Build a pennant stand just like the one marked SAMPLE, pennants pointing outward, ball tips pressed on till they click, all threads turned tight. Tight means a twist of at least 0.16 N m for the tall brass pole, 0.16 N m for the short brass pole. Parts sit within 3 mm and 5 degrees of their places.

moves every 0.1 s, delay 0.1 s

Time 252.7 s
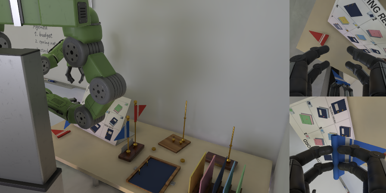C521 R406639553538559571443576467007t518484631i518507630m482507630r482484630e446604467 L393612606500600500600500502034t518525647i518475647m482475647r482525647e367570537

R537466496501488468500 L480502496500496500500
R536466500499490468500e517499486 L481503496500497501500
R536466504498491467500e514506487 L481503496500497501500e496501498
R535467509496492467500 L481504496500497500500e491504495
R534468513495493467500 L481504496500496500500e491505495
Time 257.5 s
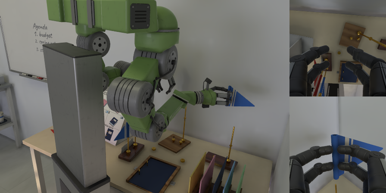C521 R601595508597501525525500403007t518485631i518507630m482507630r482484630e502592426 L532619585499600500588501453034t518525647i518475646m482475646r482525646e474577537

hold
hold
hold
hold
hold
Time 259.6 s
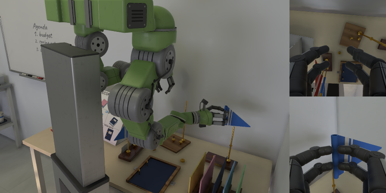C521 R600620506597500524524500403007t518484630i518507630m482507630r482484631e502600426 L531619586500600500588500453034t518525647i518475646m482475646r482525646e474577538

hold
R499501499
R499502499
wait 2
R504500502500501500500t500506497r500507497
R510501504500502500500
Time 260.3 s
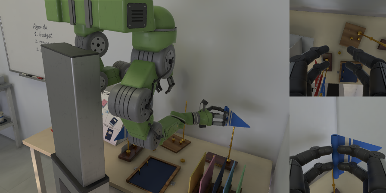C521 R600620506597500524524500403007t518484630i518507630m482507630r482484631e502601426 L531619586500600500588500453034t518525647i518475646m482475646r482525646e474577538

R519502509500503500500
R525504512499504500500
R528504514499505500500
R527504513499505501500
R521502510500504501500
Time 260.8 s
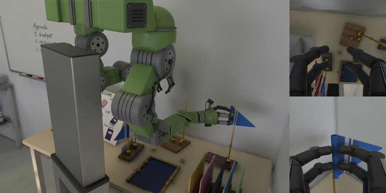C521 R610622511598500518518499402007t518484630i518507630m482507630r482484631e508603437 L531619586500600500588500453034t518525647i518475646m482475646r482525646e474577538

R514501506
R506500502500501500500
hold
hold
R499499499
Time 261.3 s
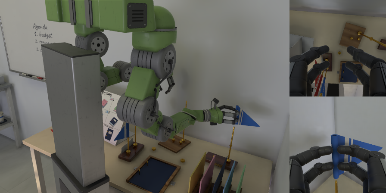C521 R617623515599500514514499401007t518484630i518507630m482507630r482484631e513604444 L531619586500600500588500453034t518525647i518475646m482475646r482525646e474577537

hold
R500502500
R500504500500499500500
R499505499
R499504499
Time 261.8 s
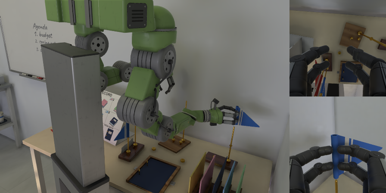C521 R617624515599500514514499401007t518484630i518507630m482507630r482484631e513604444 L531619586500600500588500453034t518525647i518475646m482475646r482525646e474577538

R499504499
R499504500
R499505500
R499505500
R499504499r499508496
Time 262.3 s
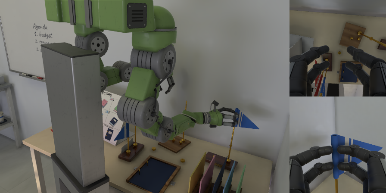C521 R617627515599500514514499401007t518484630i518507630m482507630r482484631e513605445 L531619586500600500588500453034t518525647i518475646m482475646r482525646e474577538

R499504499
R499505499
R499504499
R499502499
hold
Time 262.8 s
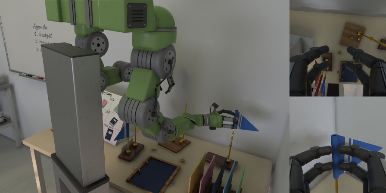C521 R617629515599500515515499401007t518484630i518507630m482507630r482484631e513605445 L531619586500600500588500453034t518525647i518475646m482475646r482525646e474577538

hold
hold
R499504499
R499509499
R499517499500499501500
R499523499
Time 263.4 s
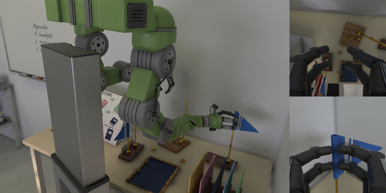C521 R617631515599500515515499401007t518484630i518507630m482507630r482484631e514606445 L531619586500600500588500453034t518525647i518475646m482475646r482525646e474577538

R499526499
R499526499
R499526499
R498526499
R498523500
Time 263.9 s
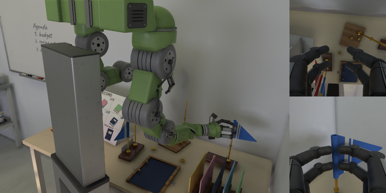C521 R617644515599501515515499401007t518484630i518507630m482507630r482484631e516610448 L531619586500600500588500453034t518525647i518475646m482475646r482525646e474577538

R499519500
R499514499500500500500
R498509499
R498505499
R499503499
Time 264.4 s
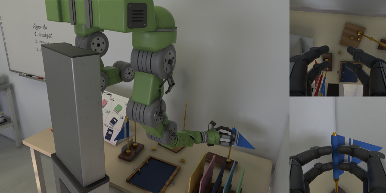C521 R617654515599501515515499401007t518484630i518507630m482507630r482484631e518612452 L531619586500600500588500453034t518525647i518475646m482475646r482525646e474577537

R499502499
hold
hold
Rt500504498i499495498m499494496r499506497
Rt500501499i500498499m500498499r500502499
Rt500499500i500501500m500501500r500499500
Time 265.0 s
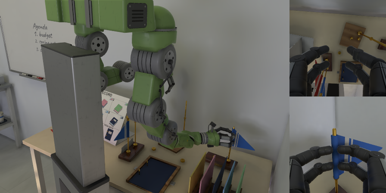C521 R617655515599501515515499401007t518484630i518507630m482507630r482484631e518612452 L531619586500600500588500453034t518525647i518475646m482475646r482525646e474577538

Rt500498500i500502500r500498500
Rt500498500i500503500m500503500r500497500
Rt500495500i500509500m500509500r500495500
Rt500498500i500510500m500510500r500497500
Rt501500500r500500499
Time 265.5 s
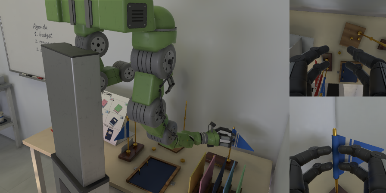C521 R617655515599501515515499401013t518481630i518510630m482510630r482481631e518612452 L531619586500600500588500453034t518525647i518475646m482475646r482525646e474577538

hold
R499499499
Rr500501500
Rm500501500
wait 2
R501499499t500494500i500506500m500506500r500495500
R502499499t500489502i500511500m500511500r500490500
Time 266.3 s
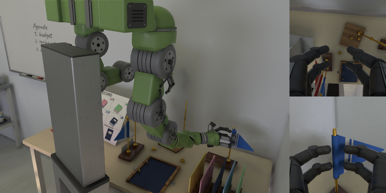C521 R617655515599501515515499401021t519481630i518518630m482518630r482481630e518612452 L531619586500600500588500453034t518525647i518475646m482475646r482525646e474577538

R504499499
R505500499t500495501
R506500499r500497500
R506500499t499500499
R506499499
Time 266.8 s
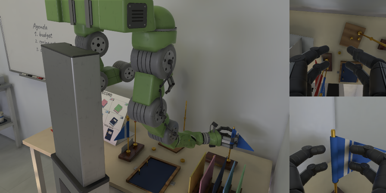C521 R620655515599501515515499401042t519471632i518529630m482529630r482471630e519612453 L531619586500600500588500453034t518525647i518475646m482475646r482525646e474577538

R505499498t500500499
R505499498
R506499499
R506499499
R506499499
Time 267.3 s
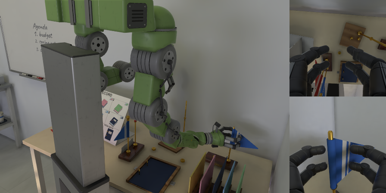C521 R623655515599501515515499401042t519471630i518529630m482529630r482471630e521612454 L531618586500600500588500453034t518525647i518475646m482475646r482525646e474577538

R506500499
R506499499
R504499499
R502499499
hold
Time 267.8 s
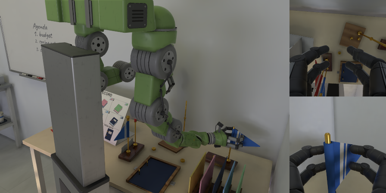C521 R626655515599501515515499401042t519471630i518529630m482529630r482471630e523611455 L531619586500600500588500453034t518525647i518475646m482475646r482525646e474577538

R500499499
hold
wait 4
R500499500
hold
hold
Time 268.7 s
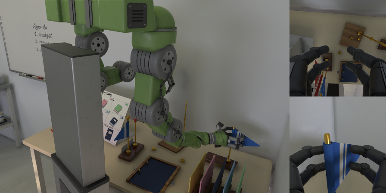C521 R627655515599501515515499401042t519471630i518529630m482529630r482471630e523611456 L531619586500600500588500453034t518525647i518475646m482475646r482525646e474577538

hold
R496499499
R491499498
R481499497
R471498496
R463492495
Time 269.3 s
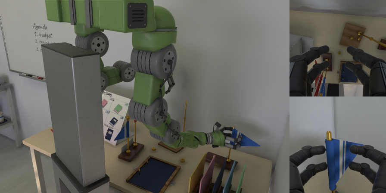C521 R622655514599501515515499401042t519471630i518529630m482529630r482471630e521612454 L531619586500600500588500453034t518525647i518475646m482475646r482525646e474577537

R462487495
R469484496
R480485497
R491491498
hold
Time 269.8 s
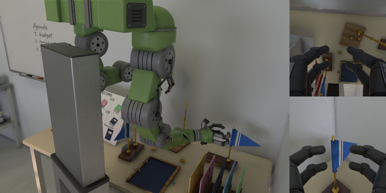C521 R607649512599501515515499401042t519471630i518529630m482529630r482471630e512611444 L530618586500600500588500453034t518525647i518475646m482475646r482525646e474577538

R500499500
hold
hold
Rt500495506i500505506m500505506r500495506
Rt500483513i500519514m500519514r500481514
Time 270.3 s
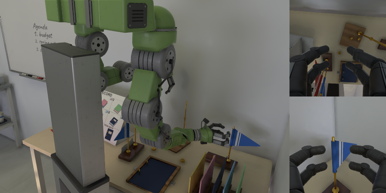C521 R607648512599501515515499401042t519471631i518529631m482529631r482471631e511611443 L531619586500600500588500453034t518525647i518475646m482475646r482525646e474577538

Rt500467516i500534516m500534516r500465516
Rt500466511i500537510m500538510r500462510
Rt500474503m500525503r500475503
Rt500486499i500512499m500512499r500488499
hold
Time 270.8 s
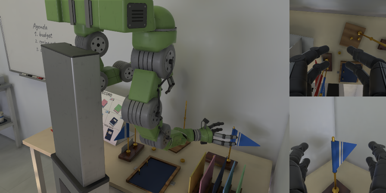C521 R607648512599501515515499401126t519430648i518572647m482572647r482428647e511611443 L531619586500600500588500453034t518525647i518475646m482475646r482525646e474577538

hold
R492499505501497500500t500505500i500497500m500498500r500503500
R484500512501492500500t500511500i500491500m500492500r500508500
R473501523500486500500t500512500i500488500m500488500r500512500
R463503532500481499500t500509500i500489500m500489500r500511500
R457506537500478499500t500506500i500489500m500489500r500511500
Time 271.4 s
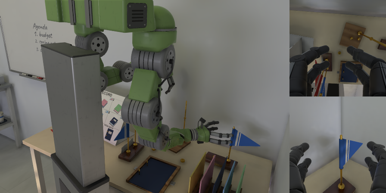C521 R601649517597501525525500403113t519436647i518565647m482566647r482434647e510611441 L531619586500600500588500453034t518525647i518475646m482475646r482525646e474577538

R456510539500476500500t500505500i500488500m500489500r500511500
R456515539500476500500t500505500i500488500m500489500r500511500
R457520539501476500500t500506500i500489500m500489500r500511500
R458525538501476500500t500507500i500488500m500489500r500511500
R460529537500477500500t500508500i500488500m500489500r500511500
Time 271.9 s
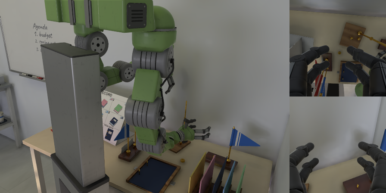C521 R578655537580500560560500420086t519446647i518548647m482549647r482451647e508613438 L530618586500600500588500453034t518525647i518475646m482475646r482525646e474577538

R461532535500478500500t500508500i500488500m500489500r500511500
R465530532500480500500t500509500i500488500m500488500r500512500
R473524524500484500500t500509500i500488500m500488500r500512500
R482516516499489500500t500509500i500488500m500488500r500512500
R490508508t500511500i500488500m500487500r500513500
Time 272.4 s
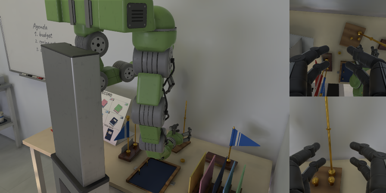C521 R559669554555499584584500445056t519459647i518530647m482532647r482467647e510618447 L531619586500600500588500453034t518525647i518475646m482475646r482525646e474577538

Rt500512500i500494500m500492500r500511500
R499500499500499501500t500513500i500495500m500494500r500506500
Rt500513500m500496500r500504500
Rt500503499i500493498m500493498r500506498
R501499500t500503500i500499500m500498500r500501500
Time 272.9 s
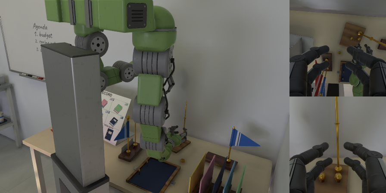C521 R556672556550500586586500450026t519477647i518519647m482520647r482481647e510618448 L530618586500600500588500453034t518525647i518475646m482475646r482525646e474577538

R503499504t500503500
R506500510
R511500518m500501500r500499500
R514500523
R514499523
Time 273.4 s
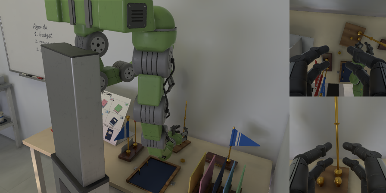C521 R559672561550500586586500450020t519482647i518518647m482518647r482482647e512618454 L530618586500600500588500453034t518525647i518475646m482475646r482525646e474577538

R512499519
R508499513
R505499507
R502499502
hold
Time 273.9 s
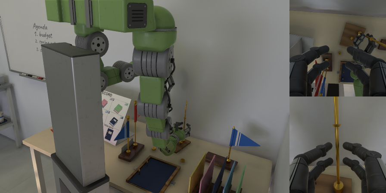C521 R564672570550500586586500450020t519482647i518518647m482518647r482482647e516615466 L531619586500600500588500453034t518525647i518475646m482475646r482525646e474577537

hold
hold
R498500498
R497500497
hold
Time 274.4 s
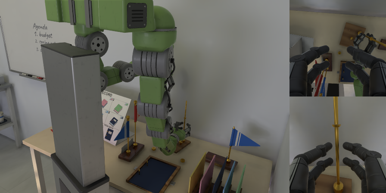C521 R564672570550500586586500450020t519482647i518518647m482518647r482482647e516615466 L531619586500600500588500453034t518525647i518475646m482475646r482525646e474577538

hold
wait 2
Rt500504500i500497500m500497500r500503500
Rt500506500i500495500m500495500r500505500
Rt500506500i500494500m500495500r500505500
Rt500506500i500494500m500495500r500505500
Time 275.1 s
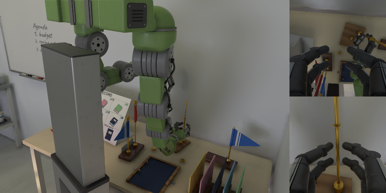C521 R564672570550500586586500450015t519485647i518516647m482516647r482484647e516615465 L531619586500600500588500453034t518525647i518475646m482475646r482525646e474577538

Rt500506500i500494500m500495500r500505500
Rt500506500i500494500m500495500r500505500
Rt500501500i500499500m500495500r500505500
Rm500499500r500506500
Rt500505498i500494498m500496498r500503499
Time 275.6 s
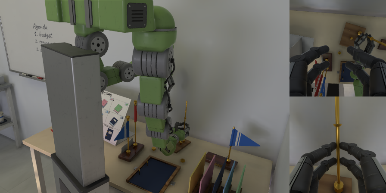C521 R564672570550500586586500450004t519491648i518511648m482510648r482491647e516615465 L530619586500600500588500453034t518525647i518475646m482475646r482525646e474577538

Rt500509497i500489496m500491496r500507496
Rt500511495i500485494m500487494r500511494
hold
Rt500509496
hold
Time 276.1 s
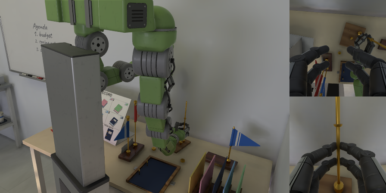C521 R564672570550500586586500450000t519496646i518506646m482505645r482496645e516615465 L531619586500600500588500453034t518525647i518475646m482475646r482525646e474577538

Rm500493497
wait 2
Rt500503498i500495497m500500499r500500499
Rt500495500i500503500m500508502r500492502
Rt500489500i500509500m500513502r500487502
Ri500509501m500514503r500486503
Rr500492501
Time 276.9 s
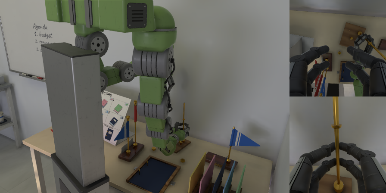C521 R564672570550500586586500450003t519490646i518509646m482509645r482491645e516615465 L530619586500600500588500453034t518525647i518475646m482475646r482525646e474577538

Rm500503501
hold
Ri500501500
hold
hold
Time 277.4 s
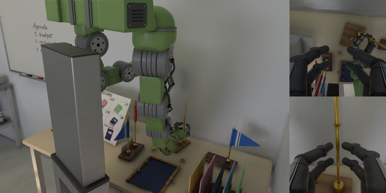C521 R564672570550500586586500450016t519484646i518516647m482516647r482483646e516615465 L530619586500600500588500453034t518525647i518475646m482475646r482525646e474577538

R499499497t500504500i500494500m500495500r500504500
hold
R499499497t500504500i500494500m500495500r500505500
Rt500504500i500494499m500495500r500505500
Rt500504500i500494499m500495500r500505500
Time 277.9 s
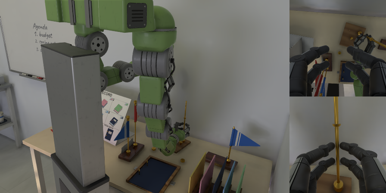C521 R564672569550500586586500450007t519488646i518511647m482512647r482487646e516616465 L530619586500600500588500453034t518525647i518475646m482475646r482525646e474577538

Rt500504500i500494500m500495500r500505500
Rt500501500i500498499m500498499r500502499
Rt500504498i500493497m500493497r500507497
Rt500507496i500488493m500488494r500511494
Ri500489494m500489495r500511495
hold
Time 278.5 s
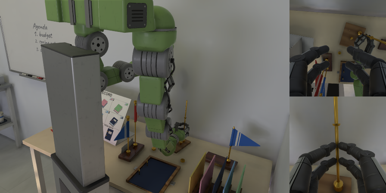C521 R564672569550500586586500450001t519491646i518507646m482508646r482490646e516616464 L530619586500600500588500453034t518525647i518475646m482475646r482525646e474577538

Ri500490496
Rt500505498i500493497m500493497r500508497
Rt500502499i500498499m500497499r500503499
Rt500499500i500501500m500501500r500499500
Rt500498500i500501500m500501500r500499500
Rt500498500i500501500m500502500r500498500
Rt500498500i500502500m500502500r500498500
Rt500495500i500506500m500506500r500495500
Rt500496500i500506500m500506500
Ri500505500
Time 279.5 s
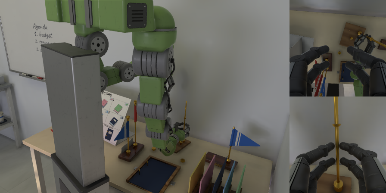C521 R564672569550500586586500450011t519486646i518512647m482513647r482486647e516616464 L531619586500600500588500453034t518525647i518475646m482475646r482525646e474577538

Ri500503500
hold
hold
Rt500499501
Rt500504501i500495500m500494500r500505500
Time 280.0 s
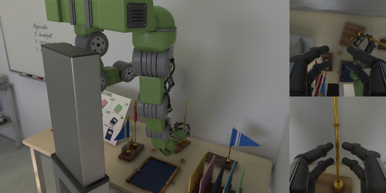C521 R564672569550500586586500450016t519484646i518516647m482516647r482484647e516616464 L530619586500600500588500453034t518525647i518475646m482475646r482525646e474577538

R500499500
Rt500506500i500495500r500505500
Rt500506500i500495500m500494500r500505500
R499499499t500506500i500495500m500494500r500505500
Rt500501500i500495500m500499500r500505500
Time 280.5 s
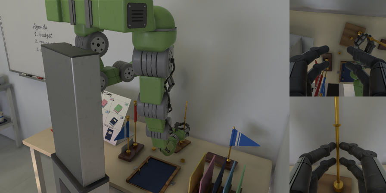C521 R564672569550500586586500450005t519490647i518511647m482510647r482489647e516615465 L531619586500600500588500453034t518525647i518475646m482475646r482525646e474577538

Rt500504498i500496498m500495497r500504498
Rt500507496i500491496m500489495r500509496
Rt500510495i500489494m500487494r500511494
hold
Rt500508496
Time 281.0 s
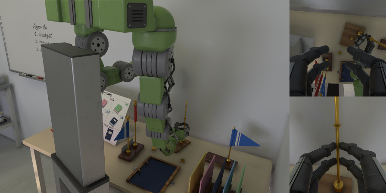C521 R564672569550500586586500450002t519492647i518509646m482509647r482491646e516615465 L531619586500600500588500453034t518525647i518475646m482475646r482525646e474577538

hold
hold
R499497499
R499495499
R500491499
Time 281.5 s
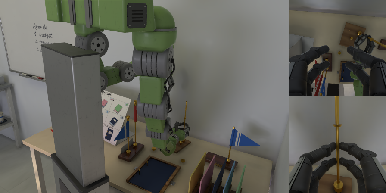C521 R563672569550500586586500450002t519492646i518509646m482509647r482491646e516616464 L531619586500600500588500453034t518525647i518475646m482475646r482525646e474577538

R500487499
R501482497500502500500
R503477494501504500500
R510473486501508499500
R518472477501514499500
